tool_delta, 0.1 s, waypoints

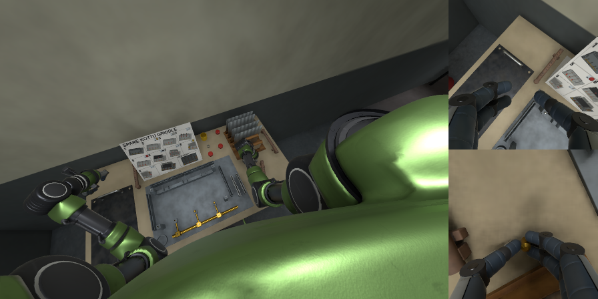R 178 985 434, 0 100 0, -99 0 12, 5, tips 0 -11 146, 12 11 147, -12 11 147. L -555 647 186, -40 90 18, 53 7 85, 30, tips 0 24 146, 12 -23 147, -12 -23 147. Base. Camera 1003, 0 88 48, 100 0 0

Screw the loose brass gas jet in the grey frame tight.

R500500500500500500496t500509496i500495498m500496498 L500500500500501500501t500500500i500500499m500500499 B500500500
